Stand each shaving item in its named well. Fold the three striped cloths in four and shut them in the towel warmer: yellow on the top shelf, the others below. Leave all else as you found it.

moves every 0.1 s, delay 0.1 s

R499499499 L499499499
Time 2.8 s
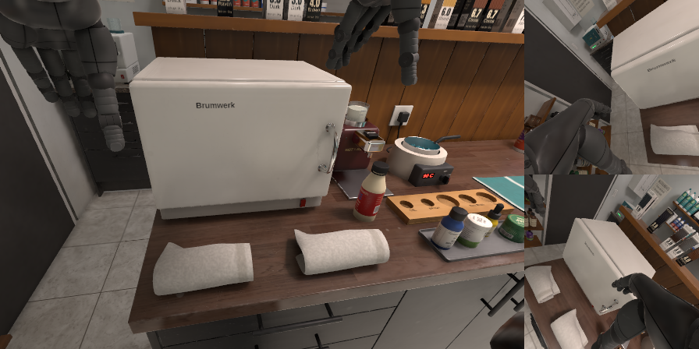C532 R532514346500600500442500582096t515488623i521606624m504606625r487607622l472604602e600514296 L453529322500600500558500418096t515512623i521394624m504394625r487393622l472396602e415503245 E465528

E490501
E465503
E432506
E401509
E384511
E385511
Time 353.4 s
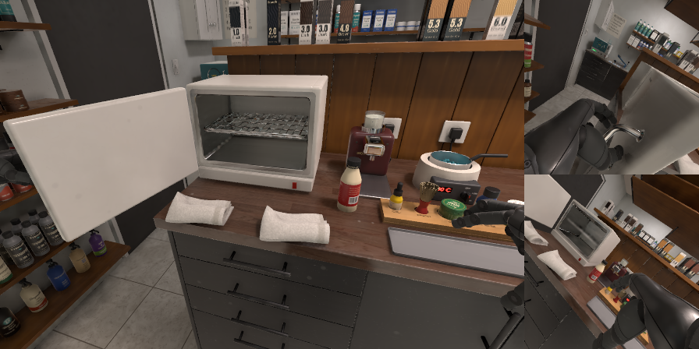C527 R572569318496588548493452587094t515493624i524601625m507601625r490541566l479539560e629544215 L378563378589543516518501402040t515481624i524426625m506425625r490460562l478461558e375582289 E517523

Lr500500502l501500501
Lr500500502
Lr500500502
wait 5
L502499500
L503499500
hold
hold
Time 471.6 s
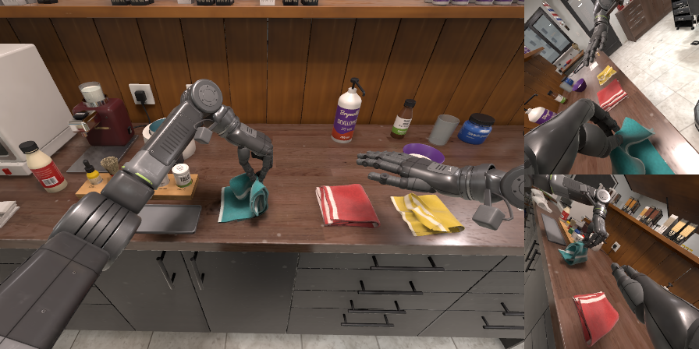C540 R565599350476593528438463569030t556604574i527643596m504653602r483645597l460623585e631562254 L494604374506600500400506502000t521464625i523446626m506453624r490457556l478458551e431582314 E500539

R505504497 L521517498
R505504497 L521517498500499502500
R505503496 L521517498
R505503497 L521516499501500501500
R505503497 L520517499501500501500
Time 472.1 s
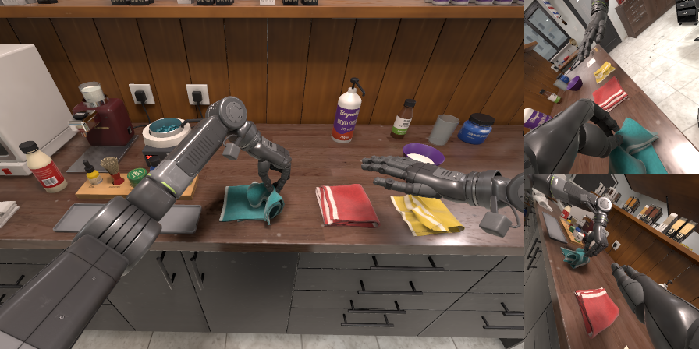C540 R568602349476593528438463570030t556604574i527643596m504653602r483645597l460623585e631562252 L505613374503600500400503501000t521464625i523446626m506453624r490457556l478458551e439584314 E500539

R504503497 L521517499500500502500
R504503496 L520517498e517495501
R504503497 L518515498e512493502
R503502497 L514511499501500501500e509492502
R501501498 L510508499e509494501
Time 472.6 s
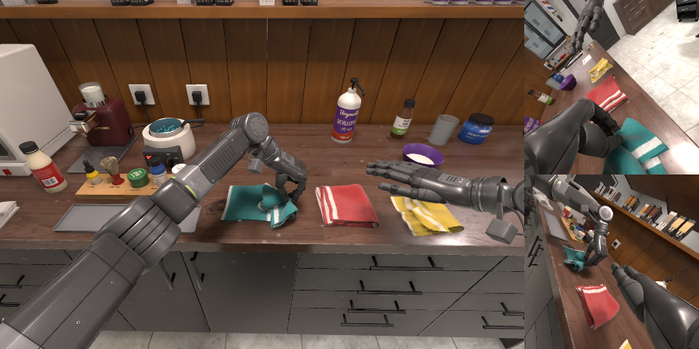C540 R571604348476593528438463570030t556604574i527643596m504653602r483645597l460623585e631561250 L515622373501600500400501501000t521464625i523446626m506453624r490457556l478458551e447583314 E500539

R500500498 L507505499e507496501
hold
hold
hold
hold
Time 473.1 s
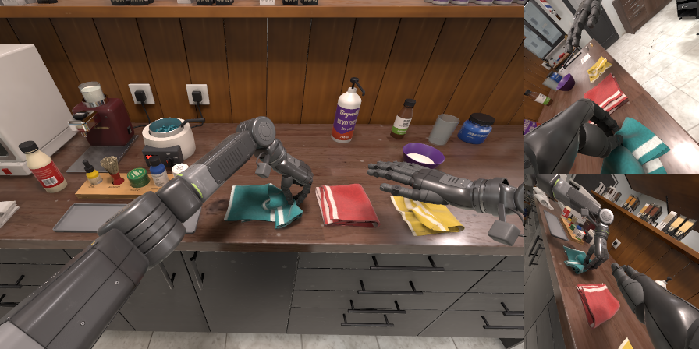C540 R571605348476593528438463570030t556604574i527643596m504653602r483645597l460623585e632561249 L518624373500600500400500501000t521464625i523446626m506453624r490457556l478458551e449581314 E500539

L499499499
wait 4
L499494499
L499488499e498492502
L499481499500500499500e496487504
R498498499 L499478499e495484504
